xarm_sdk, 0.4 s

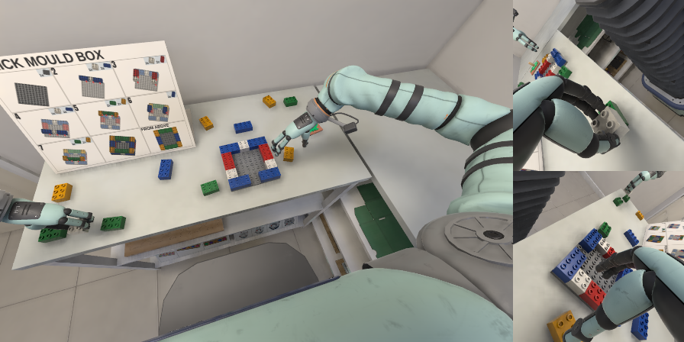R 421 -220 88, 0 0 -100, -4 100 0, 78, tips 13 -6 105, 20 84 105, 5 85 105. L 342 343 71, 0 1 -100, 9 100 1, 25, tips 13 -21 104, 19 -59 105, 5 -59 105. Base. Head -15 53. Camera 138 -19 529, 46 -16 -87, -26 -96 4
right.set_servo_cartesian([420.8, -219.8, 88.2, -180.0, 0.0, -178.0])
right.set_gripper_position(826)
right.move_thumb(12.6, -6.3, 104.5)
right.move_index(20.4, 84.4, 105.2)
right.move_middle(5.4, 84.8, 104.8)
left.set_servo_cartesian([341.6, 343.0, 71.1, 179.5, 0.1, 175.1])
left.set_gripper_position(269)
left.move_thumb(12.9, -20.6, 104.3)
left.move_index(19.4, -58.9, 105.0)
left.move_middle(4.6, -58.6, 105.0)
base.move(0.0, 0.0, 0.0)
head.move(-15.5, 52.6)

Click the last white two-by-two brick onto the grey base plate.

right.set_servo_cartesian([421.1, -220.1, 87.9, -180.0, 0.0, -178.0])
right.set_gripper_position(828)
right.move_thumb(12.7, -6.3, 104.5)
right.move_index(20.3, 84.4, 105.2)
right.move_middle(5.4, 85.7, 104.7)
left.set_servo_cartesian([346.1, 304.2, 83.8, 180.1, 0.0, 175.1])
left.set_gripper_position(111)
left.move_thumb(15.9, -50.4, 92.2)
left.move_index(17.9, -41.9, 100.0)
left.move_middle(4.1, -42.7, 99.0)
base.move(0.0, -0.1, 0.0)
